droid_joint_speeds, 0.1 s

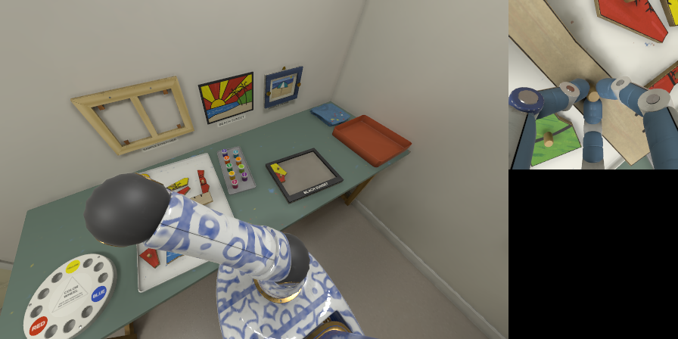R joints -63 40 -33 120 31 8 77, 482 219 89, 40 -4 -91, 35 -92 19, 8, tips 0 -13 146, 10 6 147, -10 5 146. Torso joints 582. Base. Head -29 51. Camera 7 115 800, 55 -31 -78, -48 -87 0

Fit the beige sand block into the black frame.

[0.64, -0.38, 0.35, 0.59, -0.17, -0.88, -0.37, 1.00, 0.000, 0.000, 0.000, 0.000, 0.000, 0.000, 0.000, 0.000, 0.000, 0.000, 0.000, 0.000, 0.00, 0.00, 0.00]
